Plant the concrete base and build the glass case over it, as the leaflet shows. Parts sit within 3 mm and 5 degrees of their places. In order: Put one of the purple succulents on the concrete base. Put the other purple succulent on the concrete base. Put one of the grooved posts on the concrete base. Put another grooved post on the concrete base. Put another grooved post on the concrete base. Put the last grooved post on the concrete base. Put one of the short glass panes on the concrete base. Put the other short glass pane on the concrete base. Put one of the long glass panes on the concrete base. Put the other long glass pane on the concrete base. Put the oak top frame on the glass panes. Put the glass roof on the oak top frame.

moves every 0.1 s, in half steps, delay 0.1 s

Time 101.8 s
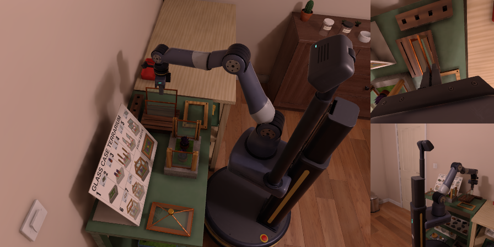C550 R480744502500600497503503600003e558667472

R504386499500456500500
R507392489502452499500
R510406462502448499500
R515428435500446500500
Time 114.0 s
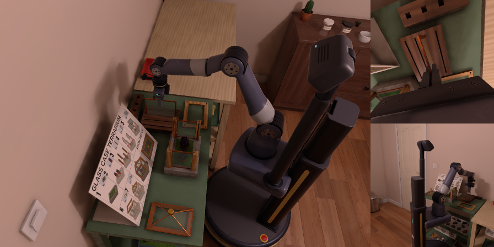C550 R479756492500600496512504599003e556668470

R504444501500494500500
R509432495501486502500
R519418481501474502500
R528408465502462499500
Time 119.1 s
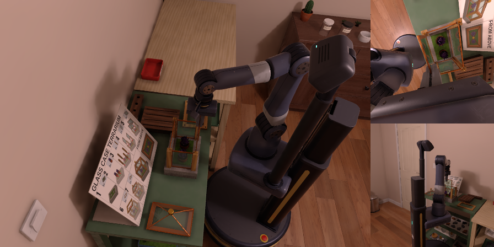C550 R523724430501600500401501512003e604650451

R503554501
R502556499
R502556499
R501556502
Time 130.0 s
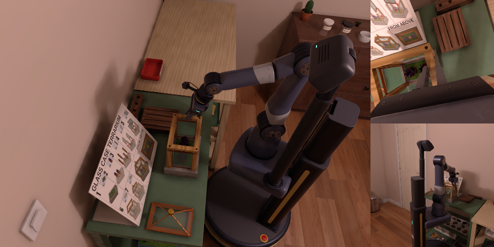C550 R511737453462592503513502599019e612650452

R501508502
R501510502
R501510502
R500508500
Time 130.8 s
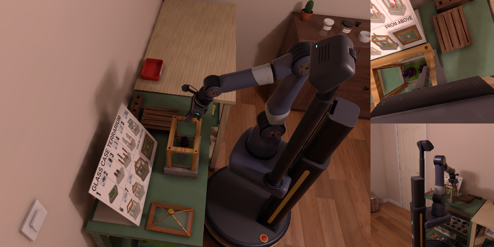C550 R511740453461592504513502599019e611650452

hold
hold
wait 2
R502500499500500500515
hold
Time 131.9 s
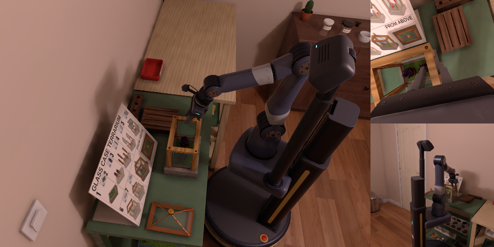C550 R511740453461592504513501599034e611650452

R502474499500498500500
R503448490500494500500
R500434460500484500500
R495438425500474500516
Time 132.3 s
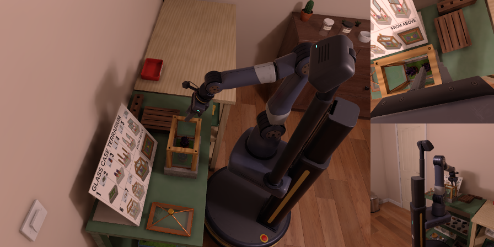C550 R511731450461592501507501600034e615650452

R488462400501466502500
R483488387501460502500
R479508382498454501500
R479520380498450501500
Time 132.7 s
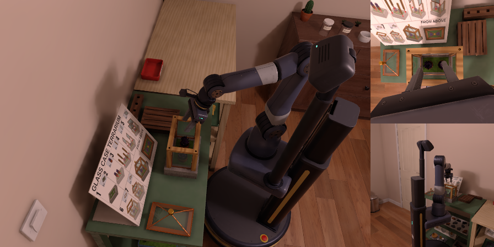C550 R508727426462592491478501598050e610650452

R479528382499450503500
R482534383499448503500
R482538385498446501500
R481542386498446501500
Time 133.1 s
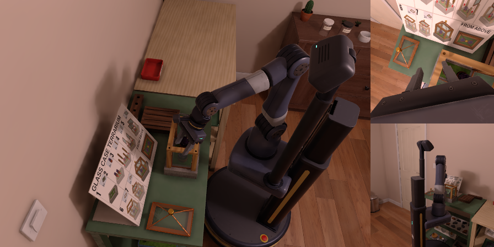C550 R504733401467592477444501583050e597650447

R481546388496448501500
R482550390497450503500
R483554393497454503500
R483556398498458501500
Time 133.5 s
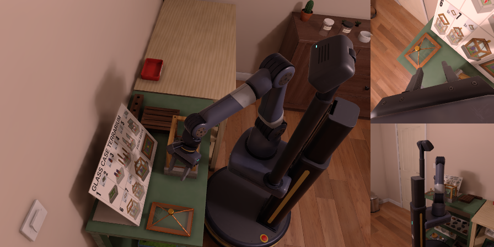C550 R501744377476591465418500557050e582655437

R484560406498462501500
R486562418498468501500
R492552448498480501500
R497540473498490501500
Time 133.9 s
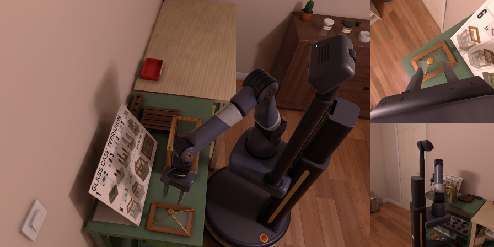C550 R498756360485591461407501537050e569663426

R499522492498496501500
R499506498498498501500
hold
hold
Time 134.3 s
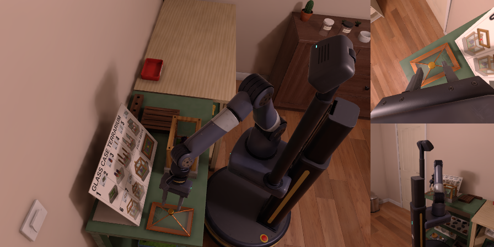C550 R498759358486590459406501535050e567664425

R502516495502500499500
R503532490
R500540487
R499538490
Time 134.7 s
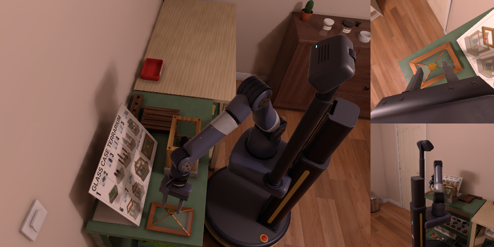C550 R498765356486591460406501535050e565666422

R499530492
R501522496
R500510500
hold
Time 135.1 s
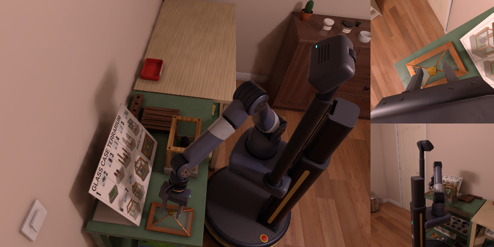C550 R497770355486591460406501535050e563668420

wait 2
R501498502500500500460
R501498502500500500460
R501498502500500500460
R503498501500500500460
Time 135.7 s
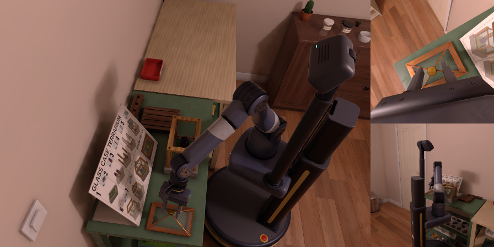C550 R497770355486591460406501535037e563668420

hold
hold
hold
hold
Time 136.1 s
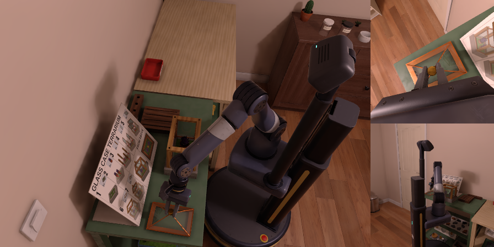C550 R497770355486591460406501535021e563668420

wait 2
R501480502500502500500
R499458503500506500500
R498424507500516500500
R500402513498524501500
R502392523498532501500
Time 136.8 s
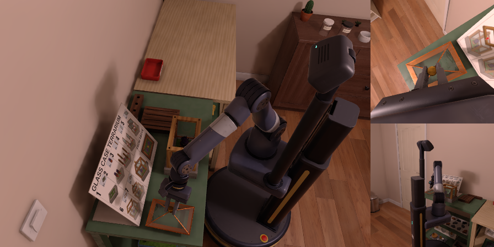C550 R497759356483591462410501543021e569663424

R503392533500540500500
R505396545500544500500
R507400555498546501500
R508408569498550501500
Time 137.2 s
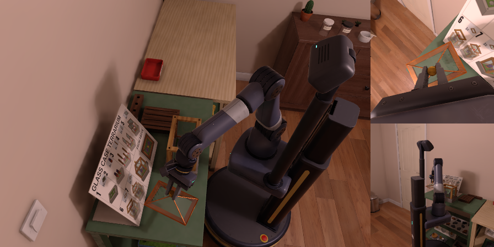C550 R498737364473591468426501567021e581656432

R511414579500554500500
R514426586500554500500
R514434593500554500500
R517446600500552500500
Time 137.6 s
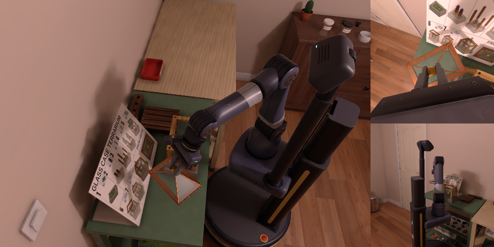C550 R500719381463591481458501591021e592652441

R519456606500552500500
R520468610500550500500
R521480613500548500500
R522494615500546500500
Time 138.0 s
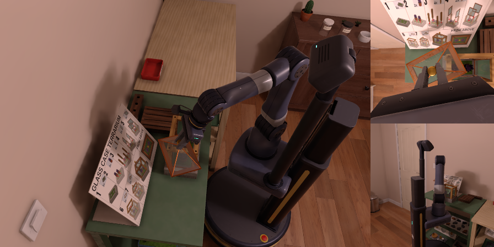C550 R503711403458591496495502600021e603650449

R524508615502544499500
R521524601502536499500
R518536587500528500500
R513538561500518500500
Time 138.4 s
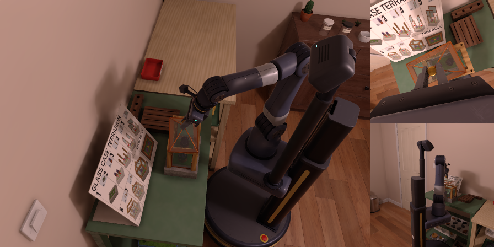C550 R507714426459591509525501597021e610650453

R508530533502510499500
R503516516
R502504506500502500500
hold
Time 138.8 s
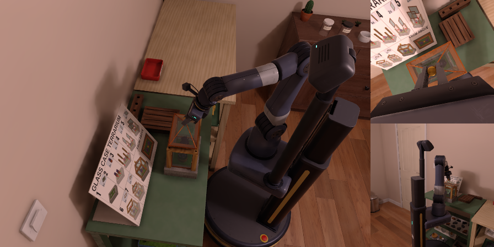C550 R508719433460591512531501595021e611650453

hold
hold
R501504502499498498500
R501508502499498496500
R501510502
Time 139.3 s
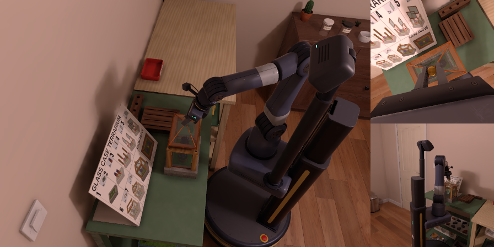C550 R508720433461591512531501595021e610650453

R503508501
R503508501
R502508499
R500508500
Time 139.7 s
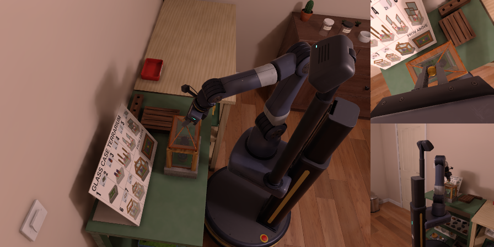C550 R508722433462592512531501595021e610650452

R501508502
hold
R501498502
R501498502
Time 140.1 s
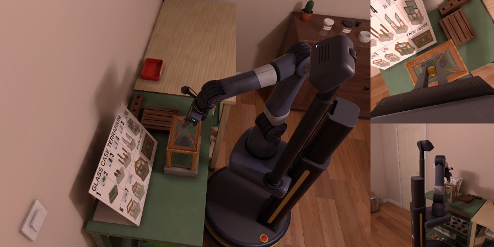C550 R508724433462592512531501595021e609650452

hold
R503498501
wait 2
R503498501500500500519
R503500501498500501500
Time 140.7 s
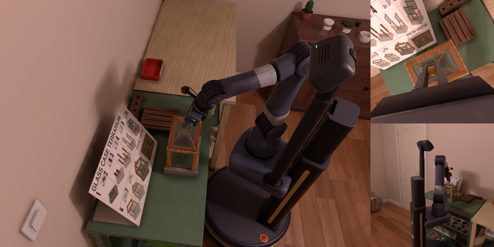C550 R508724433462592512531501595021e609650452

hold
hold
hold
hold
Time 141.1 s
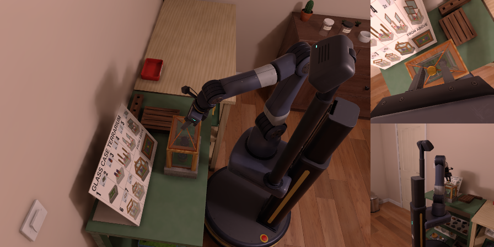C550 R508724433461592511531501595040e610650452

R504478501
R510458503500500500540
R525446504500500500540
R539442507500500500540
R553440511500500500536
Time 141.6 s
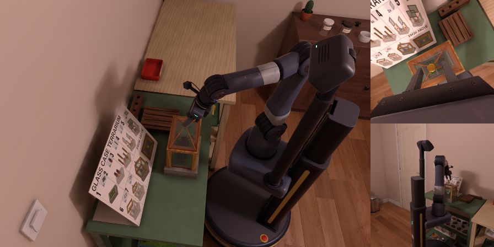C550 R512715433461592511531501595059e616650454

R562442514
R564446513
R562450512
R546462509
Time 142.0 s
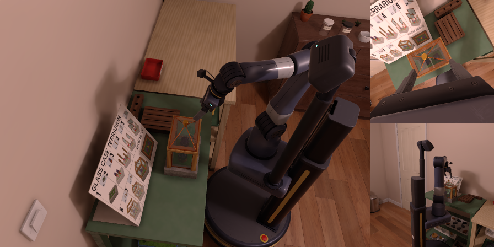C550 R525702436461591511530502595090e629652459

R530474506
R515488505
hold
hold
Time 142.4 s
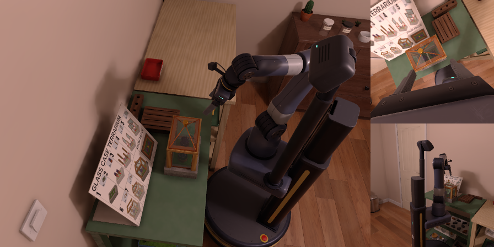C550 R530697437461591511530501595090e632653461

hold
hold
hold
hold
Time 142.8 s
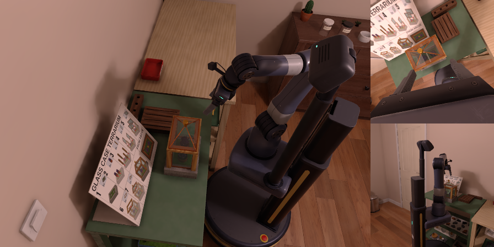C550 R530698437461592511530501595090e632653461

hold
hold
hold
hold
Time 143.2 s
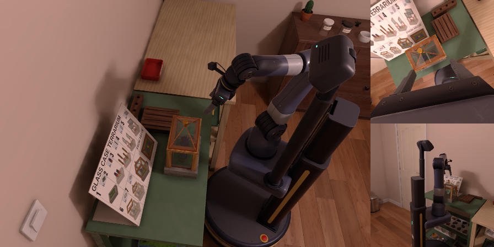C550 R530698437461592511530501595090e632653461

done
